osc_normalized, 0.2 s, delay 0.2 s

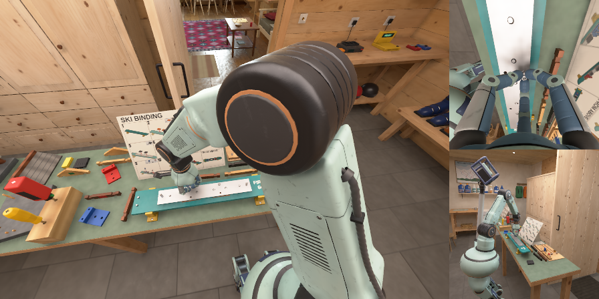R 341 297 88, -1 0 -100, 87 -49 -1, 7, tips 0 -11 146, 11 5 147, -9 6 147. Base. Head -9 52. Camera 47 199 678, 61 -9 -78, -15 -99 0

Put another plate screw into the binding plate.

[0.000, 0.000, -0.014, 0.000, 0.000, 0.000, 1.00, 0.000, 0.000, 0.000, 0.000, 0.000, 0.000, 0.000, 0.000, 0.000, 0.000, 0.000, 0.000, 0.000, 0.000]
